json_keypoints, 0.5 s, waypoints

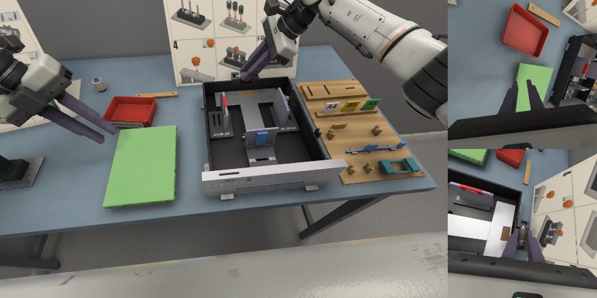R 673 -129 63, 19 50 -84, 97 2 22, 22. L 454 241 84, 1 -43 -90, 35 -84 40, 24. Base. Head -6 56. Camera 140 -7 444, 56 -5 -83, -10 -100 0
{"right": {"points": [650.2, -189.1, 163.7, 652.1, -128.9, 57.8, 693.1, -128.2, 67.3]}, "left": {"points": [452.4, 291.9, 192.5, 461.4, 222.0, 92.9, 445.7, 259.5, 75.1]}, "base": [0.0, 0.0, 0.000], "head": [-0.098, 0.978]}

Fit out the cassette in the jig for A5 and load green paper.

{"right": {"points": [650.2, -189.0, 161.8, 644.8, -129.0, 54.1, 700.4, -128.1, 67.0]}, "left": {"points": [452.9, 292.2, 192.5, 461.7, 222.3, 92.9, 446.1, 259.8, 75.1]}}
